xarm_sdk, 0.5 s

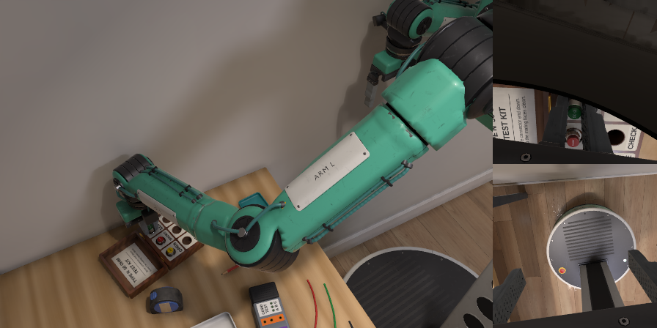R 345 47 264, 0 0 -100, 0 -100 0, 110. L 465 654 38, 1 0 -100, 0 -100 0, 15. Camera -214 807 1085, 53 -34 -78, -55 -84 -1
right.set_servo_cartesian([344.5, 46.9, 263.5, 179.8, 0.1, -0.1])
right.set_gripper_position(850)
left.set_servo_cartesian([465.1, 654.0, 38.3, -179.9, -0.4, 0.0])
left.set_gripper_position(113)

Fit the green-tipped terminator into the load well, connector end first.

right.set_servo_cartesian([344.5, 46.8, 263.5, 179.9, 0.1, -0.1])
left.set_servo_cartesian([464.9, 653.7, 39.1, -179.9, -0.3, 0.0])
left.set_gripper_position(260)
